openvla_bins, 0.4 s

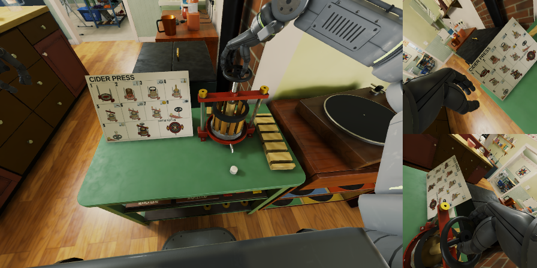R 100 -202 458, -1 64 77, -76 -51 41, 53, tips 11 7 104, 18 72 105, 3 73 105, -11 69 102, -23 68 92. L -439 -119 348, 0 62 79, -10 78 -61, 20, tips 12 -23 105, 20 -55 106, 5 -56 105, -8 -33 56, -18 -33 50. Base. Head -6 52. Camera 540, 0 -62 -79

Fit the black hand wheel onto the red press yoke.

127 133 136 128 128 128 160 126 108 131 128 139 129 128 136 129 128 131 129 128 129 128 128 128 128 128 128 128 64 128 128 128 128 128 128 128 128 128 128 128 128 128 128 128 128 128 128 128 128
